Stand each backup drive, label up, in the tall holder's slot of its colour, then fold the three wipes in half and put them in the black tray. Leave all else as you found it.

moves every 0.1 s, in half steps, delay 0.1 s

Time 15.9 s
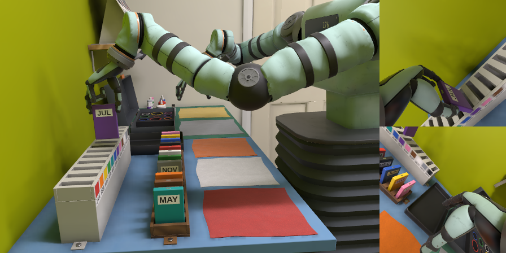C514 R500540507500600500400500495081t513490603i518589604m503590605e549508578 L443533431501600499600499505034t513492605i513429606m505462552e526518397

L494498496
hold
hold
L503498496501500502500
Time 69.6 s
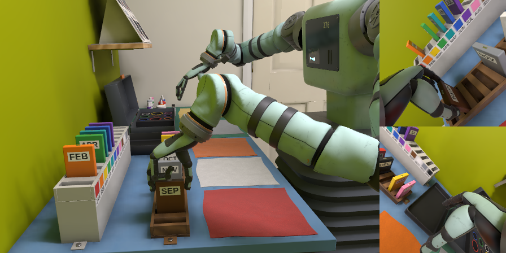C514 R500540507500600500400500495081t513490603i518589604m503590605e549509578 L485564388500600500600500505036t513494605i513428605m505464563e569541351

Lm500500497
Lt502478497i502521497m500500497
hold
Lm500500497
Lt501479497
hold
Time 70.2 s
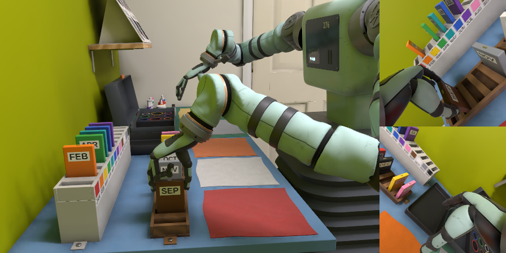C514 R500540507500600500400500495081t513490603i518589604m503590605e549509578 L485564388500600500600500505033t513492605i513429606m505464557e569541351

L502494499m500500498
L502488499
L503476501
L503464501m500499498
L502454499
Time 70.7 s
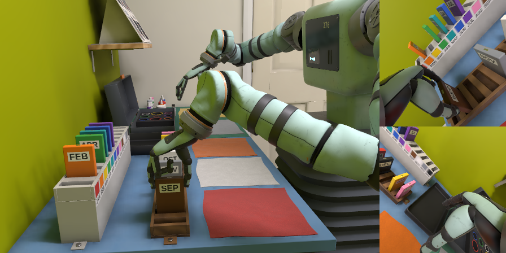C514 R500540507500600500400500495081t513490603i518589604m503590605e549509578 L485562388500600500600500505033t513492605i513429606m505464554e568540351

L502440499
L502428499
L501420502
L497420512
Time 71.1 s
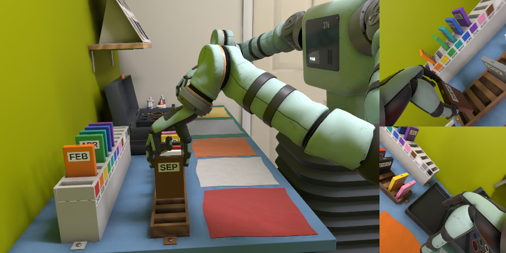C514 R500540507500600500400500495081t513490603i518589604m503590605e549509578 L485550388500600500600500505033t513492605i513429606m505463553e564535349

L491428531
L483448553
L478474569501500502500e444492545
L475488577500500504500
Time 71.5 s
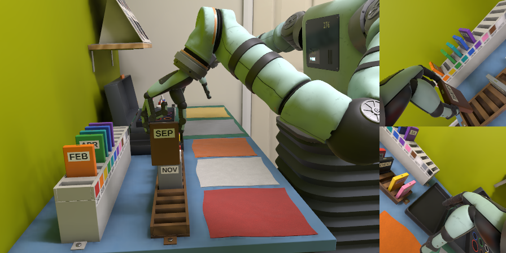C514 R500540507500600500400500495081t513490603i518589604m503590605e549509578 L483535394500600500600500505033t513492605i513429606m505463553e553527350

L475492581500500504500
L475492581500500504500
L475492581501500506500
L475492581
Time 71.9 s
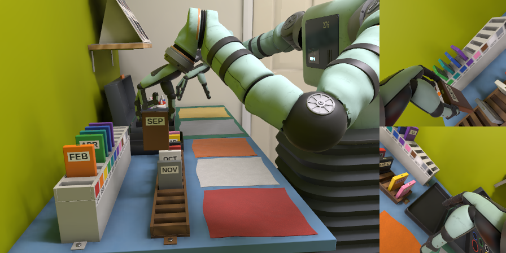C514 R500540507500600500400500495081t513490603i518589604m503590605e549508578 L476534412497600499600503505033t513492605i513429606m505463553e542527362

L475492581500502504500
L474492579501502506500
L476492579501500506500
L476492579501500506500
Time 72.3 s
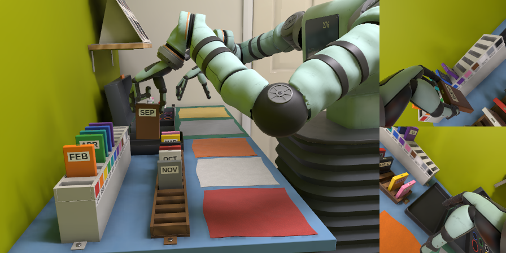C514 R500540507500600500400500495081t513490603i518589604m503590605e549508578 L470533430494600499600506504033t513492605i513429606m505463553e533525376

L472494578501500506500t502479497
L460496564
L442498542502500504500
L432500520
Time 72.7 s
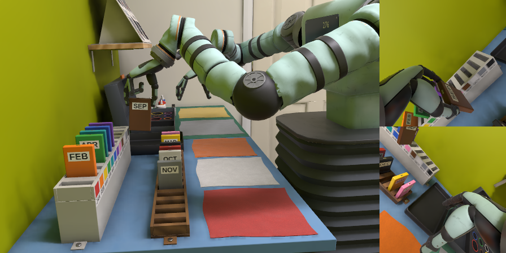C514 R500540508500600500400500495081t513490603i518589604m503590605e549508578 L463532447491600499600509505033t514492605i513429606m505463553e527520391

L435502503502502504500
L444502494
L454500492502500504500
L466500494
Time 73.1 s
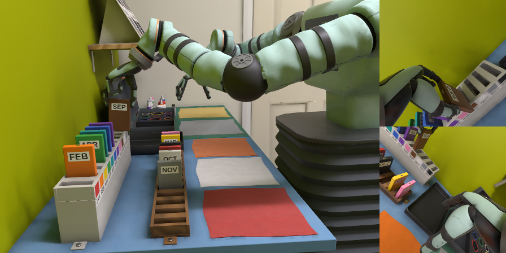C514 R500540508500600500400500495081t513490603i518589604m503590605e549508578 L448533450491600499599509504033t514492605i513429606m505463553e524513397

L478500495
L488498495
hold
hold
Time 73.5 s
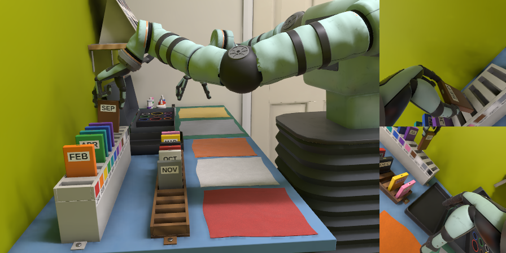C514 R500540508500600500400500495081t513490603i518589604m503590605e549508578 L442534449490599499599510504033t514492605i513429606m505463553e523510400

hold
hold
L503506496
L503514496
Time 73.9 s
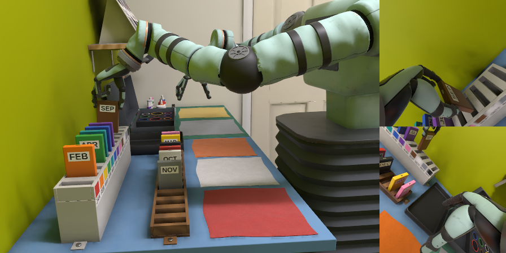C514 R500540508500600500400500495081t513490603i518589604m503590605e549508578 L442534449489599499599511504033t514492605i513429606m505463553e523510399

L503512496
L503508496
L503506496
L504504498
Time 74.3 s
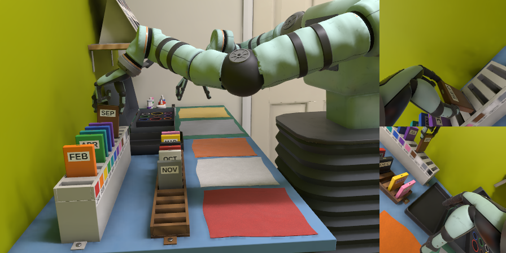C514 R500540508500600500400500495081t513490603i518589604m503590605e549508578 L442537449489599499599511504033t514492605i513429606m505463553e523512399

L506502499
L505500497501500497500
L501502497500500491500
L495506498501500488500
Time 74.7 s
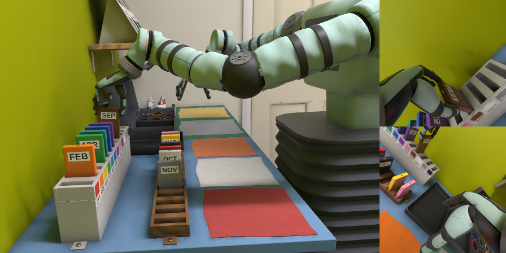C514 R500540508500600500400500495081t513490603i518589604m503590605e549508578 L442539449490600500599510504033t514492605i513429606m505463553e524512399

L492510497501500488500
L495512498499500489500
L499512498
L501510497
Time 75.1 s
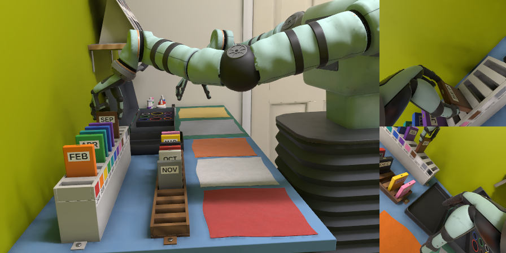C514 R500540508500600500400500495081t513490603i518589604m503590605e549508578 L441542449499600499600501504033t514492605i513429606m505463553e523509404

L503508496
L504504498
L504500498
hold
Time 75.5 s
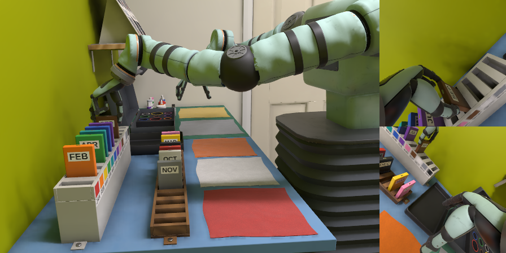C514 R500540508500600500400500495081t513490603i518589604m503590605e549508578 L440544449500600499600500505033t514492605i513429606m505463553e523510404

hold
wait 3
L505494496
hold
L504496498
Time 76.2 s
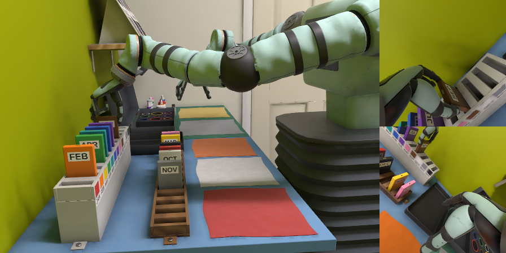C514 R500540508500600500400500495081t513490603i518589604m503590605e549508578 L441544448500600499600500505033t514492605i513429606m505463553e523510404

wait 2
Lt500489499i500511499
Lt500501500i500501500
Li500499500
Lt500501500i500498500
Lt500501500i500498500
Lt500502500i500497500
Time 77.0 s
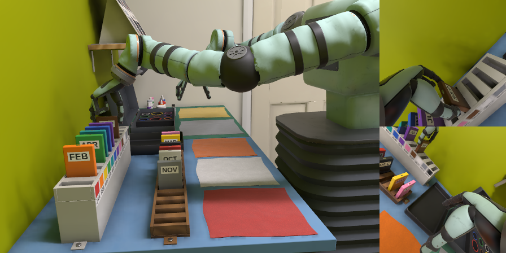C514 R500540508500600500400500495081t513490603i518589604m503590605e549508578 L441544448500600499600500505037t514494605i513427605m505463553e523510404

Lt500509500i500492500m500501503
Lt499509500i500491500m500501506
Lm500501506
Lm500500505
Lm500500504
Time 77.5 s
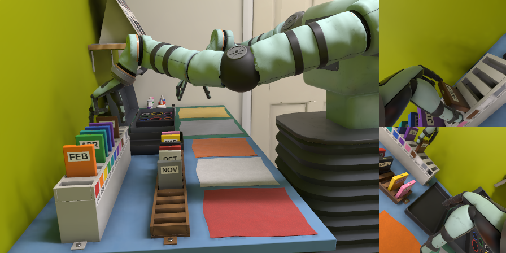C514 R500540508500600500400500495081t513490603i518589604m503590605e549508578 L441544448500600499600500505050t513503605i513418605m505464558e523510404

hold
Lm500500502
hold
hold
L504490498
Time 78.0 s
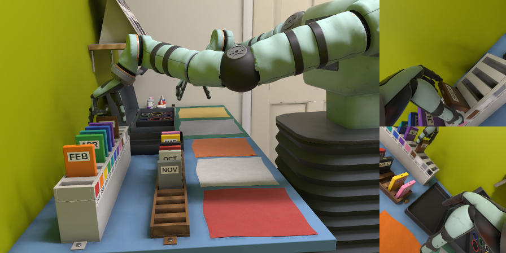C514 R500540508500600500400500495081t513490603i518589604m503590605e549508578 L441544448500600499600500505051t513504605i513417605m505464562e523510404

L504480498
L503468496
L507458496
L526456498
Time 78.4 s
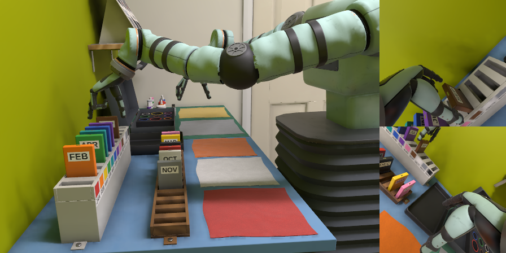C514 R500540508500600500400500495081t513490603i518589604m503590605e549508578 L441539448500600499600500505051t513504605i513417605m505464562e522508404

L547458499e502508472
L570474501
L586490503
L593502508501500497500
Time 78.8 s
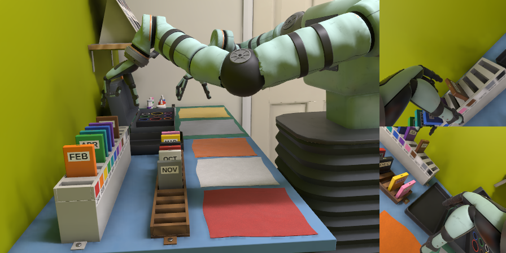C514 R500540508500600500400500495081t513490603i518589604m503590605e549508578 L452533449499600499600501505051t513504605i513417605m505464562e523511398

L590510516
L577524534
L563536552
L556544560e508514525
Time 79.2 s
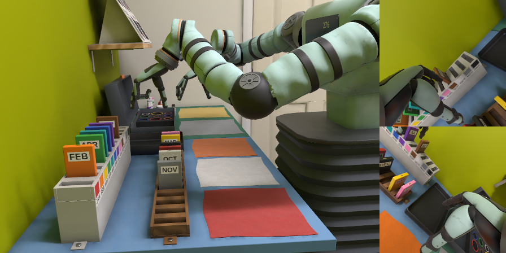C514 R500540507500600500400500495081t513490603i518589604m503590605e549508578 L470537455499600500600501505051t513504605i513417605m505464562e528522396

L551546559e497492512
L544552550e495492509
L536560538e503508512
L521560521
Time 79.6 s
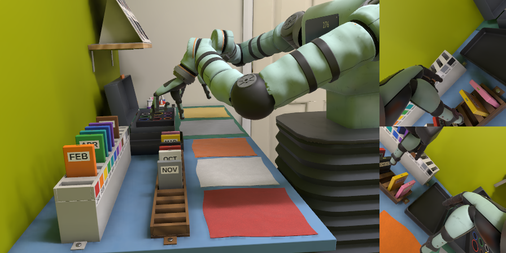C514 R500540508500600500400500495081t513490603i518589604m503590605e549508578 L480549467500600499600500505051t513504605i513417605m505464562e529523399

L507556505
L504546498
L503536496
L502524499
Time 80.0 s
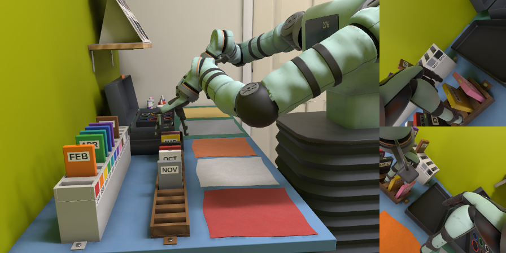C514 R500540508500600500400500495081t513490603i518589604m503590605e549508578 L481561469500600499600500505051t513504605i513417605m505464562e531528400

L504516498
hold
hold
hold
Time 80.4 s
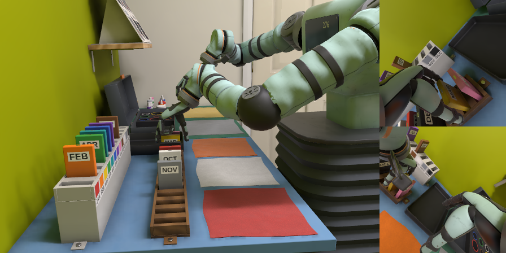C514 R500540508500600500400500495081t513490603i518589604m503590605e549508578 L482564469500600500600500505051t513504605i513417605m505464562e532529400

Lt500496500i500504500
hold
Lt500496500i500504500
L502498499t500496500i500504500
Lt500496500i500504500
Lt500496500i500504500
Lt500497500i500504500
Lt500497500i500504500
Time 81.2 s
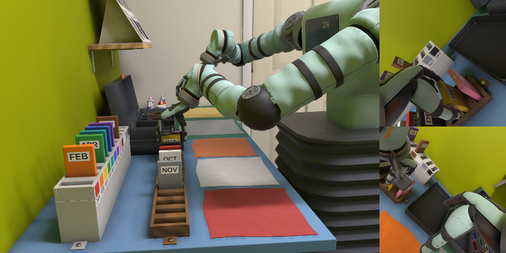C514 R500540508500600500400500495081t513490603i518589604m503590605e549508578 L481564469500600500600500505040t513497605i513425606m505464562e532529400

Lt500497500i500504500
Lt500497500i500499500
Lt500497500
Li500505500
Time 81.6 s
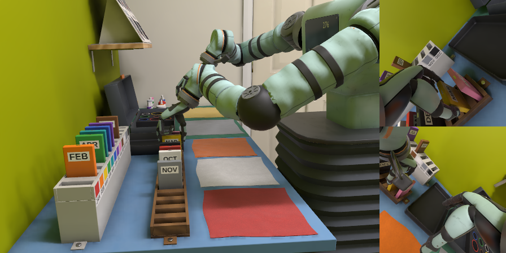C514 R500540508500600500400500495081t513490603i518589604m503590605e549508578 L481564469500600500600500505036t513494605i513427606m505464562e532529400

Lt501490499i501514499m500500498
Lt501482498i501521497m500500497
Lt501480498i501520498
Lt501477497i501522497m500500497
Li502521497m500500497
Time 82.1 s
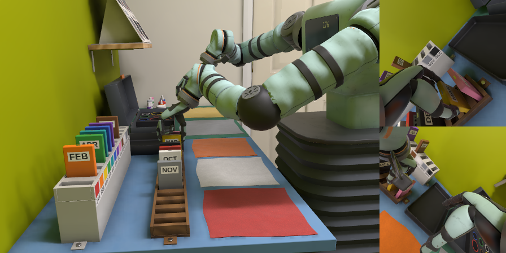C514 R500540508500600500400500495081t513490603i518589604m503590605e549508578 L481564469500600500600500505033t513493605i512430605m505464559e532529400

hold
Lm500500497
L502492499
L502486499
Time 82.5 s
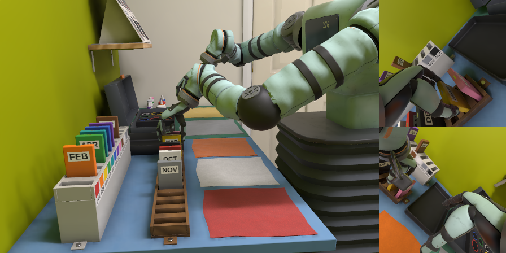C514 R500540508500600500400500495081t513490603i518589604m503590605e549508578 L481564469500600500600500505033t513492605i513430605m505464556e532529400

L503476496m500500498
L503466496
L502452499
L502440499e487478504
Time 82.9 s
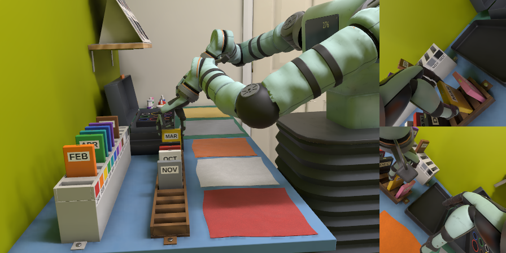C514 R500540508500600500400500495081t513490603i518589604m503590605e549508578 L481559469500600500600500504033t513492605i513430605m505464554e531528400

L504430498m500499499e482470504
L504422498e478460504
L498420487e479458497
L495428467
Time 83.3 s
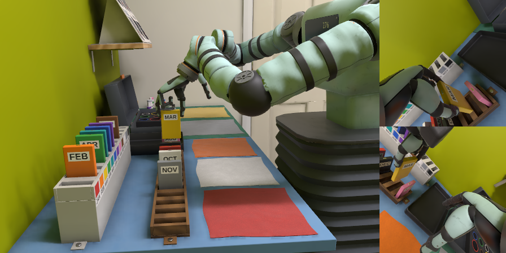C514 R500540508500600500400500495081t513490603i518589604m503590605e549509578 L481543469500600500600500504033t513492605i513430605m505463553e528522401

L492448446
L489472427499500503500
L485488416
L485494414499500503500
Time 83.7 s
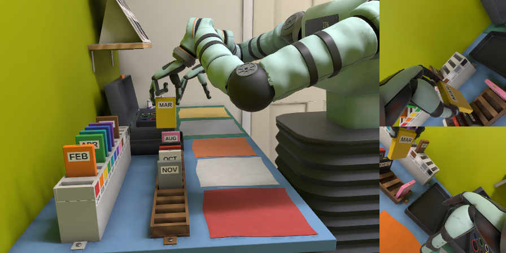C514 R500540508500600500400500495081t513490603i518589604m503590605e549508578 L479534456499600500600501504034t513492605i513430605m505463553e526518393

L485494416499500503500
L485494416499500503500
L485492416500500504500
L485492416500498504500
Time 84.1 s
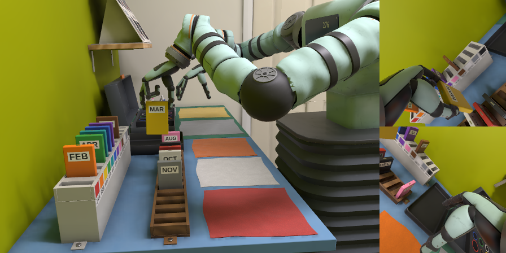C514 R500540508500600500400500495081t513490603i518589604m503590605e549508578 L475534437496600500600504504034t513492605i513430605m505463553e530519378

L485494416499498503500
L485494416499500503500
L485494416500500504500
L485494416498500505500
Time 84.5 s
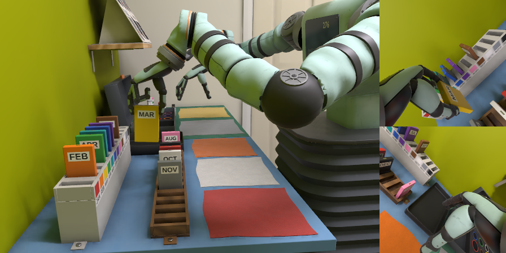C514 R500540507500600500400500495081t513490603i518589604m503590605e549508578 L471533419494600500600506504034t513492605i513430605m505463553e536519364

L484492417498500505500
L482492418
L468496431499498503500
L448500452500498504500
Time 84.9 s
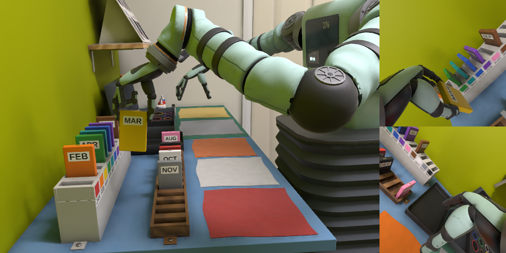C514 R500540507500600500400500495081t513490603i518589604m503590605e549508578 L466532401491600499599509504034t512492605i513430605m505463553e543518354

L435502472
L435502490
L444502499
L455500500
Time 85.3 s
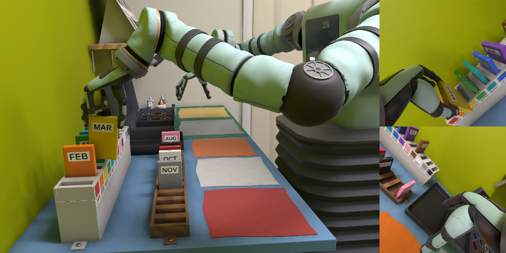C514 R499540507500600500400500495081t513490603i518589604m503590605e549508578 L452533395490600499599510505034t512492605i513430605m505463553e539516357

L469498500
L480498501
L488496503
hold
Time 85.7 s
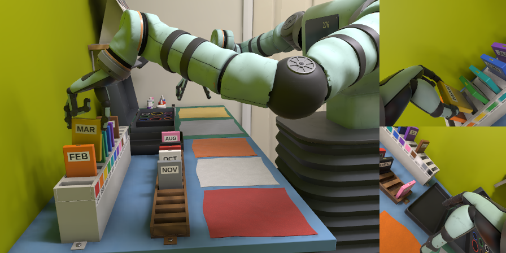C514 R500540507500600500400500495081t513490603i518589604m503590605e549508578 L445534395490599499599510505034t512492605i513430605m505463553e535514361

hold
hold
L504498498
hold
L502508499
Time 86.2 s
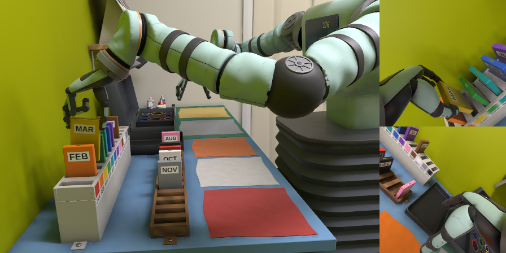C514 R500540507500600500400500495081t513490603i518589604m503590605e549508578 L445534395489599499599511505034t512492605i513430605m505463553e535514362

L503516501
L503516501
L503510501500502500500
L504506500
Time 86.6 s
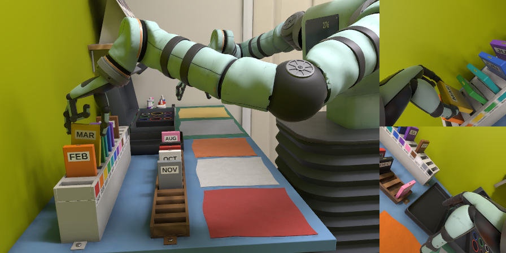C514 R500540507500600500400500495081t513490603i518589604m503590605e549508578 L445537395489599499599511505034t512492605i513430605m505463553e536516362

L504504500
L504502500
L504500500501500497500
L499502498501500493500
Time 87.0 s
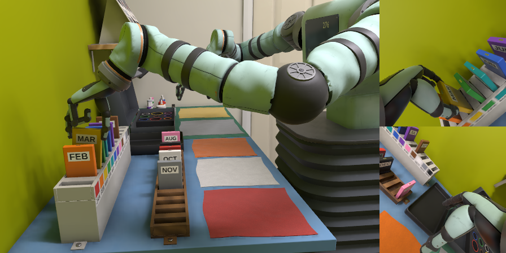C514 R500540507500600500400500495081t513490603i518589604m503590605e549508578 L445539395489599499599511504034t512492605i513430605m505463553e536516362

L495506498501500488500
L494510501501500488500
L494512501499500489500
L497510499
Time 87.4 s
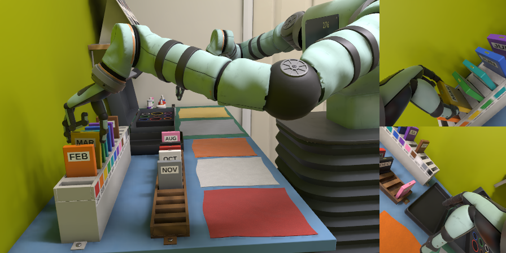C514 R500540507500600500400500495081t513490603i518589604m503590605e549508578 L444541395497600500600503504033t513492605i513429605m505463553e534515364

L502510499
L502508499
L502504499
hold
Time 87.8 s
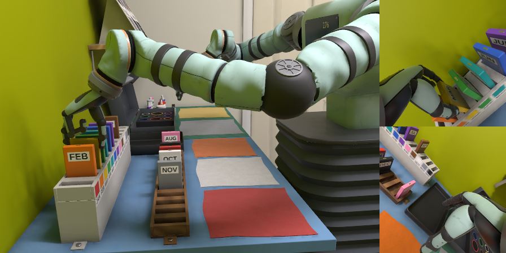C514 R500540507500600500400500495081t513490603i518589604m503590605e549508578 L443544395500600499600501504033t512492605i513430605m505463553e533515366

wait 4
L503498501
hold
hold
hold
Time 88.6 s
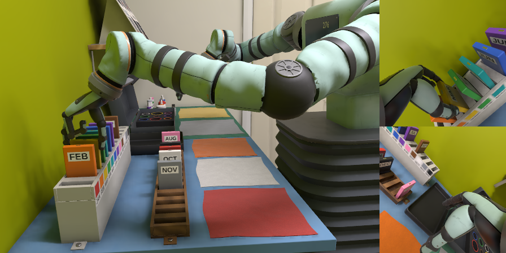C514 R500540507500600500400500495081t513490603i518589604m503590605e549508578 L443545395499600499600501504033t512492605i513429605m505463553e533515366

Lt500489499i501511499
Lt501500500i500501500
Lt500501500i500499500
Lt500502500i500499500
Lt500502500i500498500
Lt500502500i500498500
Lt500508500i500492500m500501504
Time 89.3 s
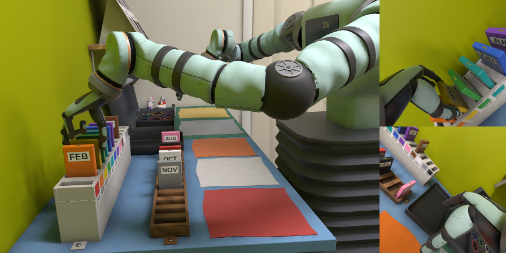C514 R500540507500600500400500495081t513490603i518589604m503590605e549508578 L443545395499600499600501504037t512495605i513427605m505463553e533515366

Lt500509500i500491500m500501506
Lm500501507
Lm500500505
Lm500500504
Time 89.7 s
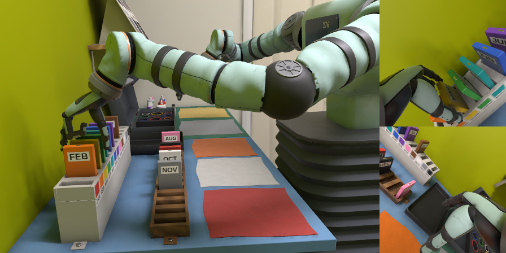C514 R500540507500600500400500495081t513490603i518589604m503590605e549508578 L443545395499600499600501504050t512503605i513418605m505464558e533515366

hold
hold
L502488499
L502480499
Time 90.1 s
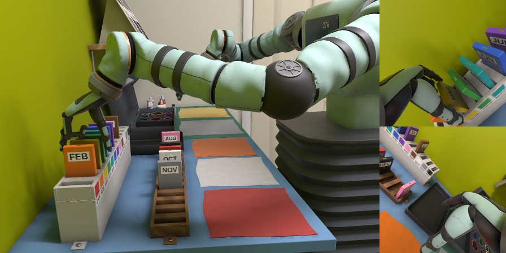C514 R500540507500600500400500495081t513490603i518589604m503590605e549508578 L443544395499600499600501504051t512504605i513417605m505464562e533515366

L504466500
L507456501
L525454501
L547456501502500499500
